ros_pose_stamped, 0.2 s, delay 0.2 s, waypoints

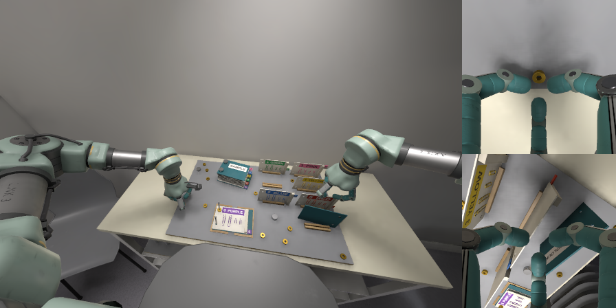R 488 -299 132, 5 0 -100, -100 0 -5, 25, tips 0 -20 133, 18 10 132, -18 10 133. L 432 270 41, 0 0 -100, -87 -50 0, 21, tips 0 19 132, 16 -9 133, -16 -9 132. Base. Camera 109 12 628, 74 11 -67, 15 -99 0
right_pose: {position: {x: 0.4882, y: -0.2988, z: 0.1316}, orientation: {x: -0.706, y: 0.708, z: -0.017, w: 0.018}}
right_gripper: {position: 0.0250}
right_thumb: {thumb_x: 0.0000, thumb_y: -0.0203, thumb_z: 0.1327}
right_index: {index_x: 0.0177, index_y: 0.0104, index_z: 0.1324}
right_middle: {middle_x: -0.0182, middle_y: 0.0100, middle_z: 0.1330}
left_pose: {position: {x: 0.4317, y: 0.2704, z: 0.0405}, orientation: {x: 0.866, y: -0.501, z: -0.001, w: 0.001}}
left_gripper: {position: 0.0209}
left_thumb: {thumb_x: 0.0000, thumb_y: 0.0185, thumb_z: 0.1325}
left_index: {index_x: 0.0158, index_y: -0.0093, index_z: 0.1328}
left_middle: {middle_x: -0.0159, middle_y: -0.0095, middle_z: 0.1324}
base: {forward: 0.0000, left: 0.0000, turn_left: 0.000}

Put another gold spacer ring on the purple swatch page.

right_pose: {position: {x: 0.4882, y: -0.2989, z: 0.1314}, orientation: {x: -0.703, y: 0.711, z: -0.021, w: 0.018}}
right_gripper: {position: 0.0253}
right_thumb: {thumb_x: 0.0000, thumb_y: -0.0204, thumb_z: 0.1328}
right_index: {index_x: 0.0183, index_y: 0.0102, index_z: 0.1323}
right_middle: {middle_x: -0.0183, middle_y: 0.0100, middle_z: 0.1329}
left_pose: {position: {x: 0.4310, y: 0.2700, z: 0.0401}, orientation: {x: 0.866, y: -0.501, z: -0.001, w: 0.002}}
left_gripper: {position: 0.0214}
left_thumb: {thumb_x: 0.0000, thumb_y: 0.0187, thumb_z: 0.1325}
left_index: {index_x: 0.0155, index_y: -0.0089, index_z: 0.1330}
left_middle: {middle_x: -0.0154, middle_y: -0.0088, middle_z: 0.1327}
base: {forward: 0.0005, left: 0.0001, turn_left: 0.000}
